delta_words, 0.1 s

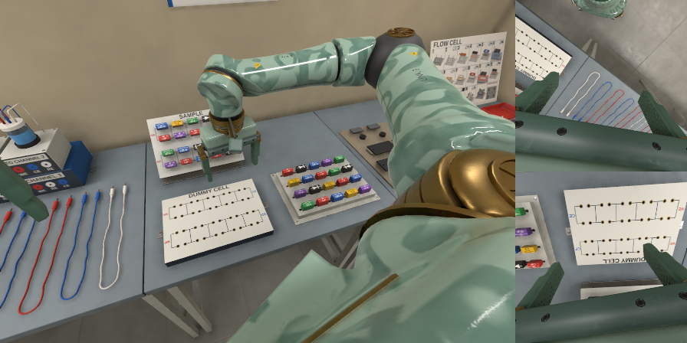R -61 382 383, -1 100 0, -88 -1 -47, 110. L -266 184 86, 0 100 0, -72 0 -69, 110. Base. Head -44 46. Camera 599, 0 72 69, 100 0 0

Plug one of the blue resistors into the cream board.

R right 47 down 24 away 44 tipnear 1 cw 25 L right 1 down 1 B500500500 E501500
